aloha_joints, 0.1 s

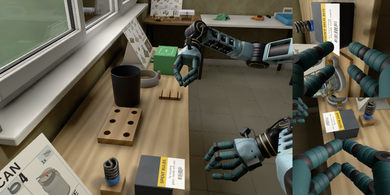R joints 35 52 -19 98 -74 81 -143, 507 -200 1020, 16 80 -58, 98 -20 0, 0, tips 19 -5 131, 19 8 131, -19 6 130, -19 -7 130. L joints 83 26 -117 134 17 -98 118, 409 60 888, 79 1 -62, -62 -1 -79, 18, tips 18 17 131, 19 -17 131, -19 -17 131, -19 17 131. Torso joints 678. Base. Camera 520 531 1373, 14 -85 -51, -99 -16 0
[1.448, 0.452, -2.039, 2.338, 0.302, -1.708, 2.059, 0.16, 0.018, 0.017, 0.131, 0.019, -0.017, 0.131, -0.019, -0.017, 0.131, -0.019, 0.017, 0.131, 0.613, 0.915, -0.329, 1.711, -1.293, 1.415, -2.490, 0.00, 0.019, -0.005, 0.131, 0.019, 0.008, 0.131, -0.019, 0.006, 0.130, -0.019, -0.007, 0.130, 0.678, 0.000, 0.000, 0.000]

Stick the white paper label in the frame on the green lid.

[1.446, 0.451, -2.050, 2.324, 0.286, -1.699, 2.060, 0.16, 0.018, 0.016, 0.131, 0.019, -0.017, 0.131, -0.019, -0.017, 0.131, -0.019, 0.017, 0.131, 0.613, 0.915, -0.329, 1.711, -1.293, 1.415, -2.490, 0.00, 0.019, -0.003, 0.130, 0.019, 0.003, 0.129, -0.019, 0.002, 0.129, -0.019, -0.004, 0.128, 0.678, 0.000, 0.000, 0.000]
